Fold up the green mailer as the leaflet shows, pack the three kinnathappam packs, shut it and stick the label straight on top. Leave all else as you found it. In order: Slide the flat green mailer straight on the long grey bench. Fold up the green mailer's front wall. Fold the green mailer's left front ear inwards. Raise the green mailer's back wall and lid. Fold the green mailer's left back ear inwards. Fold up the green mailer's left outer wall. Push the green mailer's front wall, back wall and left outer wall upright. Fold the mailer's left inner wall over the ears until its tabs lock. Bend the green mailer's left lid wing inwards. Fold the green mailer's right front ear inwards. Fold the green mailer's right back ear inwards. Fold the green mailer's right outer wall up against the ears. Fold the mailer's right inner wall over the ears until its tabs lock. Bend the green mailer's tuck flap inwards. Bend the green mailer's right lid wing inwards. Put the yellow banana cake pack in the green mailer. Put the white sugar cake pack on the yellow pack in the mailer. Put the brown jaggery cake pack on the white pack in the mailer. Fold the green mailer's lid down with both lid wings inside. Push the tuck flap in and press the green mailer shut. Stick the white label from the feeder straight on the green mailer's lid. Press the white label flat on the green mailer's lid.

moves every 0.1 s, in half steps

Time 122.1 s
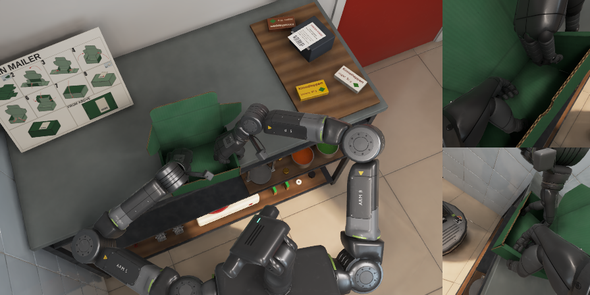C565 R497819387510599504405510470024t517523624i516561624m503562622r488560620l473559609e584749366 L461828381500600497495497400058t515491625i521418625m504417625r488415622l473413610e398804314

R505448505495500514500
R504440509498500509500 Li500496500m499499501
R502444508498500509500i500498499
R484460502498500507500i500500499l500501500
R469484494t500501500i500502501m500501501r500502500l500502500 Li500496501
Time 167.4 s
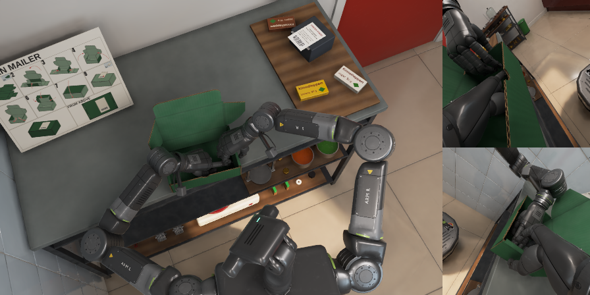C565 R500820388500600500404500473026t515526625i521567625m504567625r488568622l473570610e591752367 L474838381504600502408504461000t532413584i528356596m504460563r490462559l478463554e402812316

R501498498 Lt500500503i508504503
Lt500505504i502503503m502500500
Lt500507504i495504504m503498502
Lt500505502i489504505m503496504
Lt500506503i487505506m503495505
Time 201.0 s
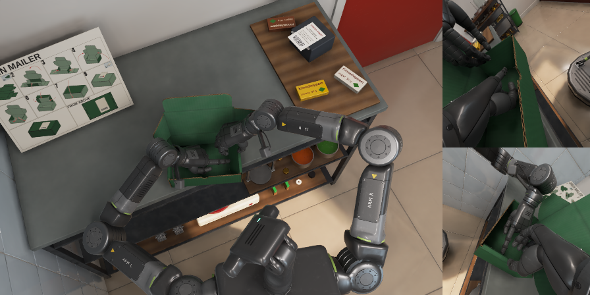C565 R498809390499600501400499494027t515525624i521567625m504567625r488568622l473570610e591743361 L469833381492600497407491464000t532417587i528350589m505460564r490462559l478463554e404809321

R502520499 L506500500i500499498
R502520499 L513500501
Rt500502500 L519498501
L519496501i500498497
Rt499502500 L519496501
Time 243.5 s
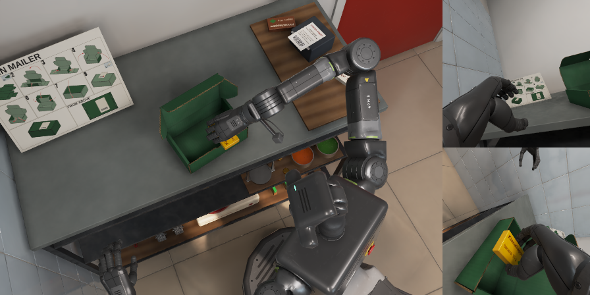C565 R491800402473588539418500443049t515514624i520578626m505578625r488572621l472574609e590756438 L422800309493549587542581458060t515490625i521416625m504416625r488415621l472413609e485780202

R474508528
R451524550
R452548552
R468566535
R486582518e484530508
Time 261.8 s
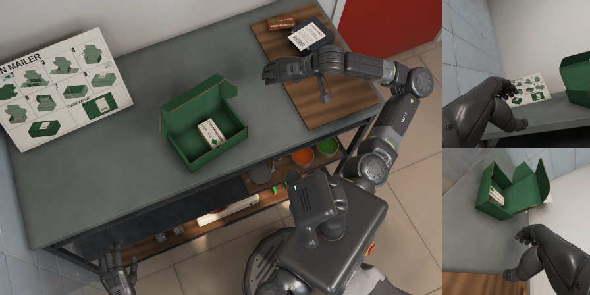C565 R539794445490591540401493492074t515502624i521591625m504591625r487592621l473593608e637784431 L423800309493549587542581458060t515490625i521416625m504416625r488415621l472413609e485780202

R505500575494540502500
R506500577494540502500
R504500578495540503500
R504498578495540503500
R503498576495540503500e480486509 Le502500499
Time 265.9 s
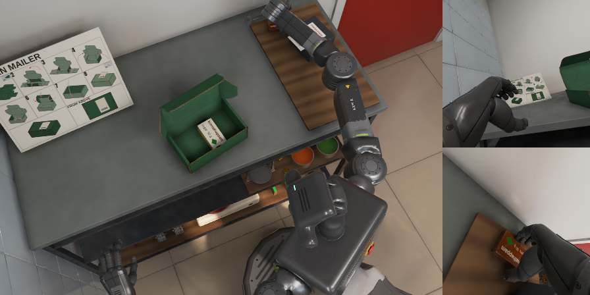C565 R547826530534594503493500600074t515502624i521591625m504591625r487592621l473593608e583783443 L422800309493549587542581458060t515490625i521416625m504416625r488415621l472413609e485780202

Rt500505500i501495500m500494500r500494500l500491501
Rt500511500i500489500m500489500r500488500l500485501
Rt500512500i500488500m500488500r500487500l500486501
Rt500511500i500487500m500488500r500488500l500488500
Rt500510500i500488500m500488500r500488500l500495500
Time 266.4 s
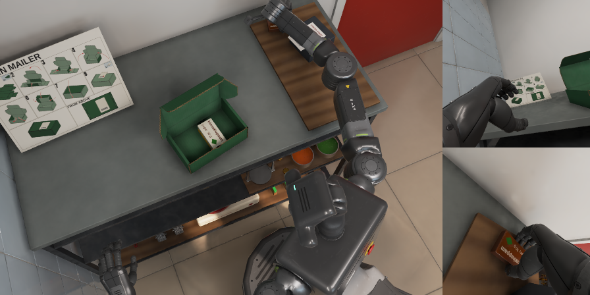C565 R547826530534594503493499600053t515512625i520582625m504579626r487577621l473574609e583783443 L422800309493549587542581458060t515490625i521416625m504416625r488415621l472413609e485780202

Rt500497500i501488500m500501500r500495500l500496500
Rt500500499i501499500m500498499l500502500
Rt500506499r500501500
Rt500512499i500499499m500496499
Rt500513499i500497499
Rm500495499
Rt500513499i500494500m500493499r500497500l500498500
hold
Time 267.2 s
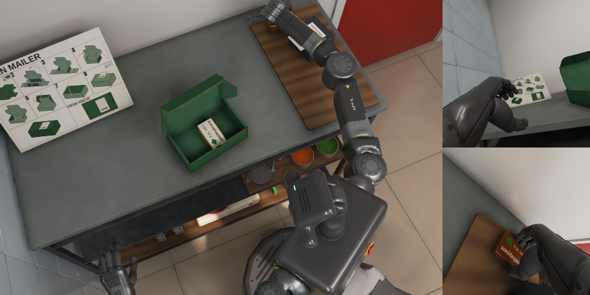C565 R547826530534594503493499600050t515513624i521578625m503578626r487574621l473574609e583783443 L422800309493549587542581458060t515490625i521416625m504416625r488415621l472413609e485780202

hold
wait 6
R502484499e494484500
R502454499
R502418499
R501394496
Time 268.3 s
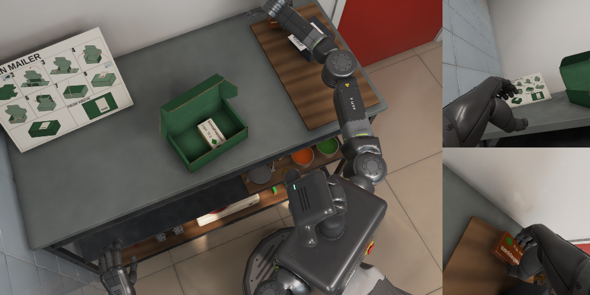C565 R547818530534594502493500600049t516513625i521578625m503578626r487573621l473574609e582778443 L422800310493549587542581458060t515490625i521416625m504416625r488415621l472413609e485780202

R501390489500498500500
R499402480500492500500
R499426465500484500500
R498454447500476500500
R496476431500468500500
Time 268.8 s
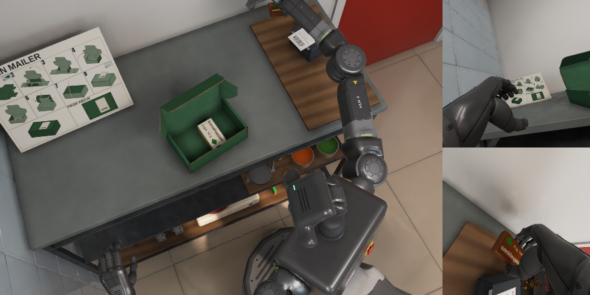C565 R546798525534594505486500599049t516513625i521578625m503578626r487573621l473574609e588771442 L422800309493549587542581458060t515490625i521416625m504416625r488415621l472413609e485780202

R495488419498464501500e596506502
R493494411498460501500e591510493
R494496408498460501500e582514491
R494498408498460501500e574516489
R493498411498460501500
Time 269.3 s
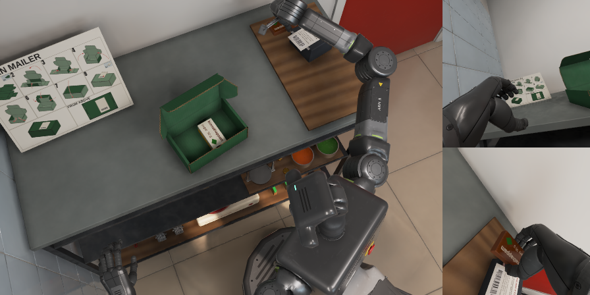C565 R545796505530594516456500590049t516513625i521578625m503578626r487573621l473574609e610773441 L422800309493549587542581458060t515490625i521416625m504416625r488415621l472413609e485780202

R493496409498458501500
R493496409498458501500
R493496411498460501500
R493496411498460501500
R493496411500458500500
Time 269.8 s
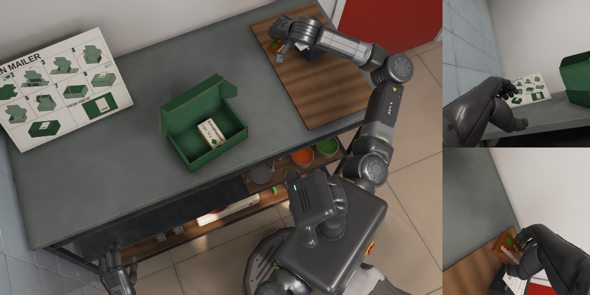C565 R543795484524594525428500569049t516513625i521578625m503578626r487573621l473574609e622777438 L422800309493549587542581458060t515490625i521416625m504416625r488415621l472413609e485780202

R493496411500458500500
R494496413498460501500
R494496413498460501500
R494496413498460501500
R494496413498460501500
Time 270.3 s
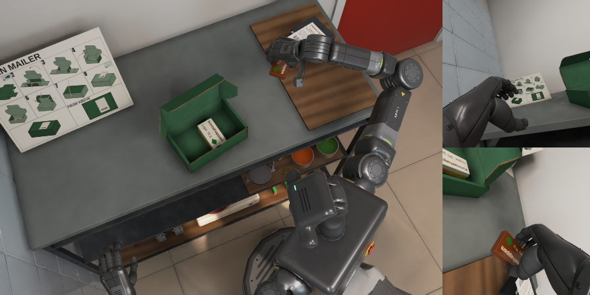C565 R541795460512594532407500537049t516513625i521578625m503578626r487573621l473574609e629780435 L422800309493549587542581458060t515490625i521416625m504416625r488415621l472413609e485780202

R494496413498460501500
R492496413498460501500
R485496413498458501500
R477498413498460499500
R465498414499460498500e481482507
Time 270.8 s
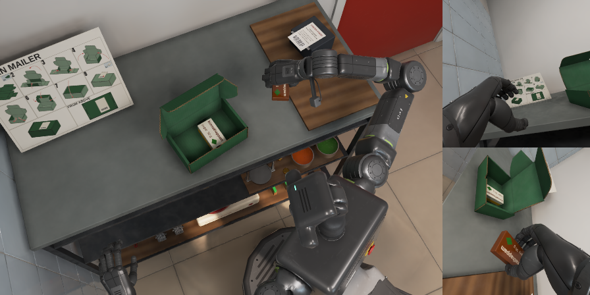C565 R537794438501594534400500503049t516513625i521578625m503578626r487573621l473574609e630781435 L423800309493549587542581458060t515490625i521416625m504416625r488415621l472413609e485780202

R455498415500460500500e472474512
R447498417498460501500
R436504422498462501500
R426506431498466501500
R414510440500470500500t498512498i499495499r501499500
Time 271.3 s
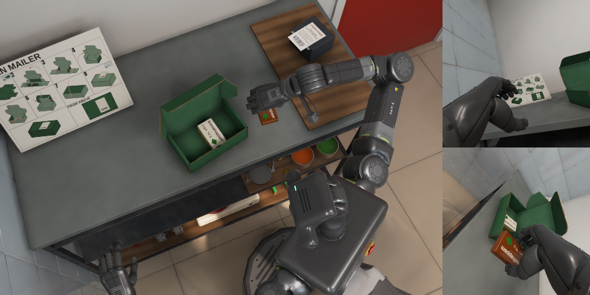C565 R522795418490594533405500470049t516513625i521578625m503578626r487573621l473574609e618774439 L422800309493549587542581458060t515490625i521416625m504416625r488415621l472413609e485780202

R407512444500472500500
R401514447500472500500e398474512
R399514448499472502500e396476505
R399514448499474502500e395484501
R418512457499478502500e412490496
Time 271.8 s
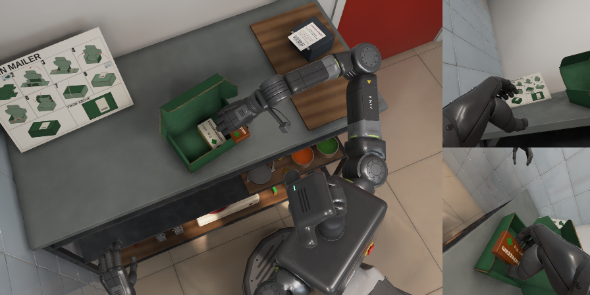C565 R497799405483594529414500448049t514513624i520578625m503578626r488574622l473574609e592768442 L422800309493549587542581458060t515490625i521416625m504416625r488415621l472413609e485780202

R455506477t500512499m501494499
R488500495501496502500
hold
hold
hold
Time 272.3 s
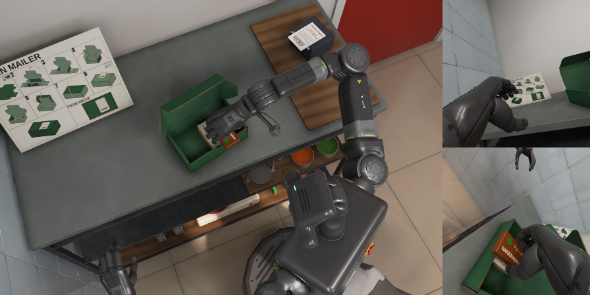C565 R491800402481594528417500444050t515513624i520578625m504578626r488574622l473574609e586767441 L422800309493549587542581458060t515490625i521416625m504416625r488415621l472413609e485780202

hold
R474508528
R452522552
R450548554t501513499
R468566537
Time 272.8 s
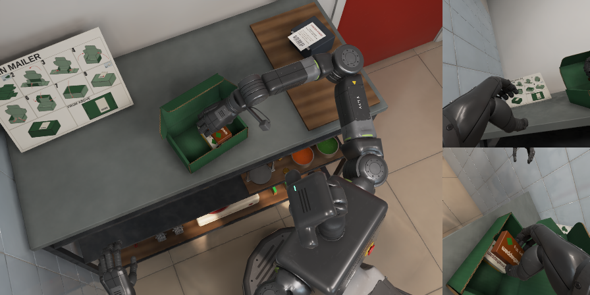C565 R485803408481594528417500444050t515513624i520578625m504578626r488573622l473574609e582771442 L422800309493549587542581458060t515490625i521416625m504416625r488415621l472413609e485780202

R486568518
R498560507e501520504
R502544499
R504532499
hold
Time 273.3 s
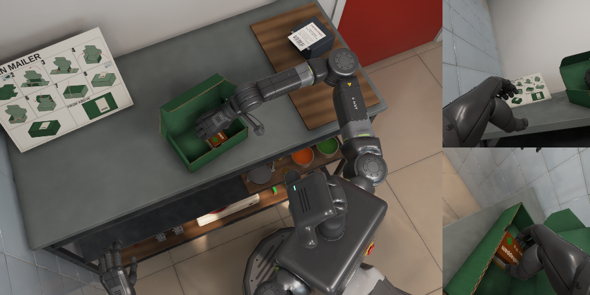C565 R482818411481594528417500444049t516514624i520578625m504578626r488573622l473574609e582776442 L422800309493549587542581458060t515490625i521416625m504416625r488415621l472413609e485780202

R504504501
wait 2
Rt500506500i500498500m500497499
Rt500499500i501500500m500499500r500499500
Ri500501500m500501500r500501500l500501500
Rt500499500i500502500m500502500r500502500l500502500
Rt500499500i499502500m500503500r500504500l500503500
R502500501t500498500i500503500m500503500r500504500l500504500
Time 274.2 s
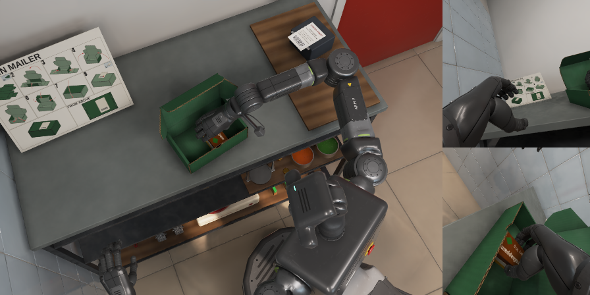C565 R482819411480594528417500444054t516511625i520580625m504580626r488574621l473575609e582777443 L422800309493549587542581458060t515490625i521416625m504416625r488415621l472413609e485780202

Rt500493500i500508500m500508500r500515500l500513500
Rt499491500i501510500m500511499r500519500l500515499
Rm500508499
Rr500505500
Rt500499500
Rl500501500
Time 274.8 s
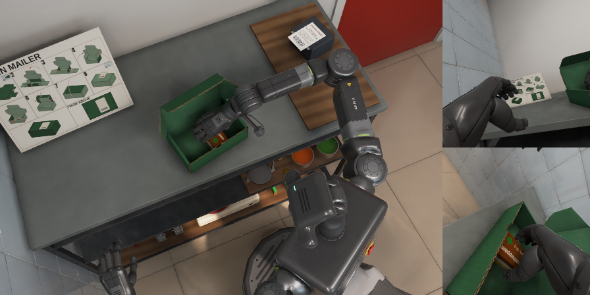C565 R482819411481594528417500444074t515502625i521591625m504591625r488593621l473591608e582777443 L422800309493549587542581458060t515490625i521416625m504416625r488415621l472413609e485780202

Rr500499500
Rl500501500
R504474499l500501500
R503432497
R516408492
R540414479
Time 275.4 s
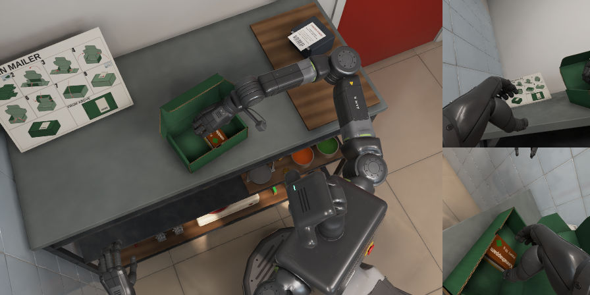C565 R483807410481594528417500444074t515502625i521591625m504591625r488592621l472593608e582773442 L422801309493549587542581458060t515490625i521416625m504416625r488415621l472413609e485780202

R566434468e543470499
R585452463e560478499
R595466477e577490500
R597476506
R598482534
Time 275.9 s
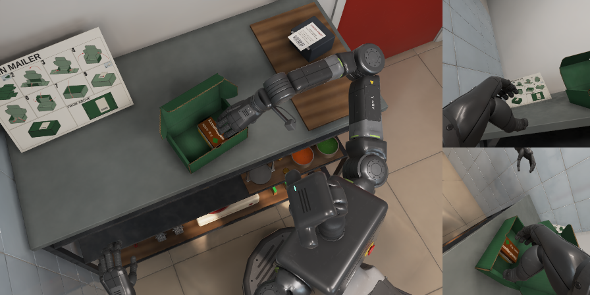C565 R505797406480594528417500444074t515502625i521591625m504591625r488592621l472593608e598769442 L422800309493549587542581458060t515490625i521416625m504416625r488415621l472413609e485780202

R598486551
R597486561
R595486564
R577490550
R543494528
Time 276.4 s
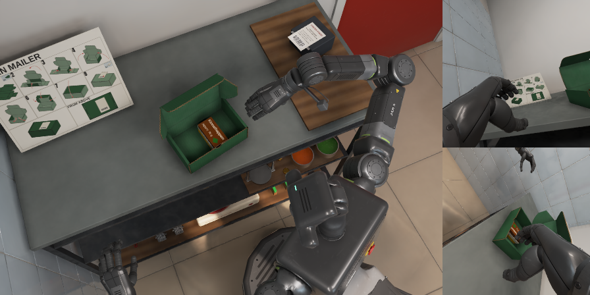C565 R526794419480594528417499444074t515502625i521591625m504591625r488592621l472593608e622778438 L423800309493549587542581458060t515490625i521416625m504416625r488415621l472413609e485780202

hold
hold
hold
hold
hold
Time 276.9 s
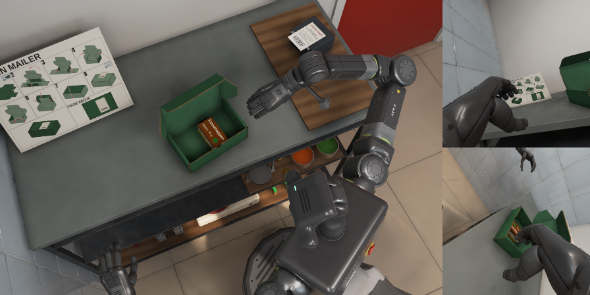C565 R526794419481594528417500444074t515502625i521591625m504591625r488592621l472593608e623778438 L422800309493549587542581458060t515490625i521416625m504416625r488415621l472413609e485780202

B499502496
B496508483
B492517466
B489525451
B488530441
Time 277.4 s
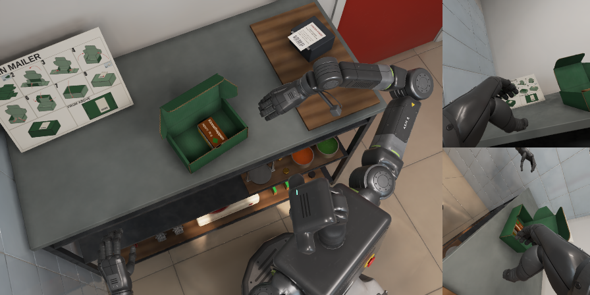C565 R537794416484594530411500454074t515502625i521591625m504591625r488592621l472593608e633778425 L422800318503549587537581454060t515490625i521416625m504416625r488415621l472413609e474780204

B487533436
B487532438
B488527446
B491521458
B495513475
